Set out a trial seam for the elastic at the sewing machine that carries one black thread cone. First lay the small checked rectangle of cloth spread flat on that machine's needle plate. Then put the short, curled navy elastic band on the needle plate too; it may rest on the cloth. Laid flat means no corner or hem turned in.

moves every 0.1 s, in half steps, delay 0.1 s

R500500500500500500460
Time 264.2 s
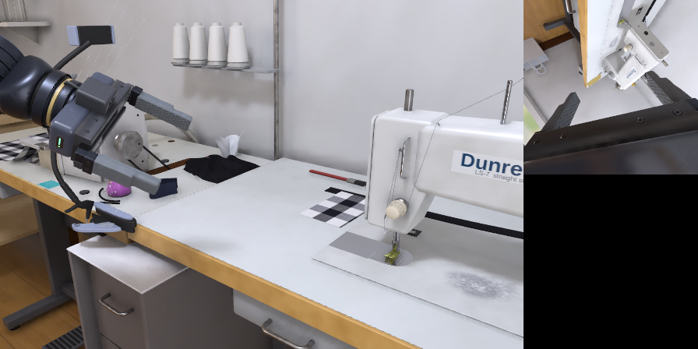C519 R473539380590544499521459589110e410439343

R504500505504504500460
R514502512512512500460
R524502523521520500460
R531504534530528501460
R536504541536534502460
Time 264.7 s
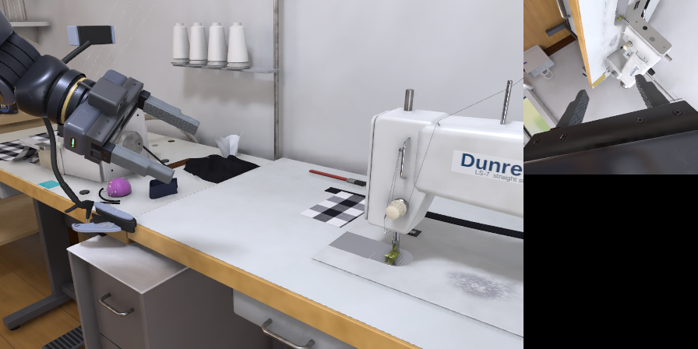C519 R477540385589545493533447578068e412441349

R540506546540538502460
R544506548543540502465
R544508548542540499500
R543508550544540500500
R543506550543540502500
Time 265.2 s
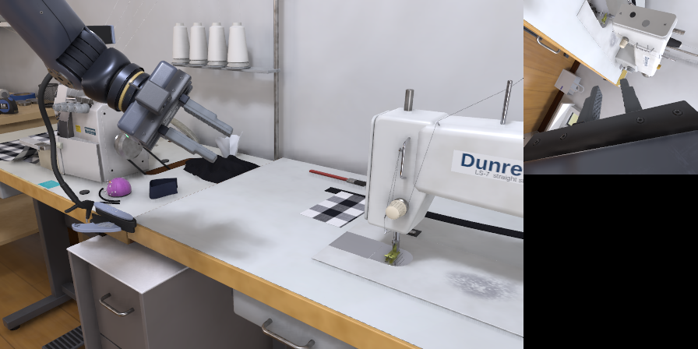C519 R489542399583552479555424535024e420447362

R541506549543540502500
R543508550543540502500
R541508549541540501500
R540506551541540501500
R542506552543540502500
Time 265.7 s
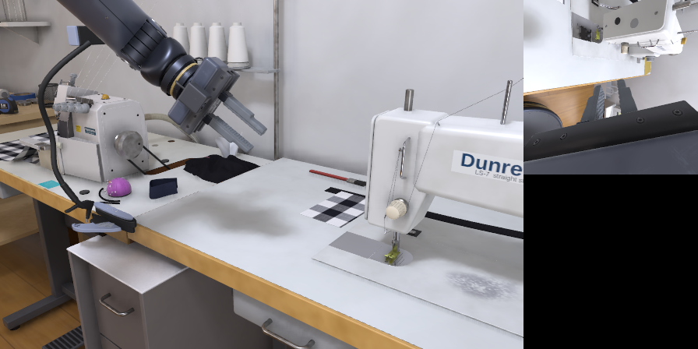C519 R501544413573563471559422479024e428455371

R542508552544540500500
R540508551542538499500
R541508553543538502500
R541506553543540502500
R541506553543540502500
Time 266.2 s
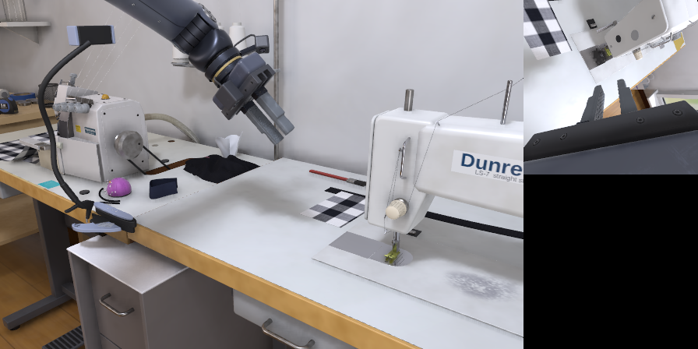C519 R512546428561574473542441431024e438465379

R541506553544540500500
R541506553544540500500
R543506554543540502500
R543506554543540502500
R540506551539538500500
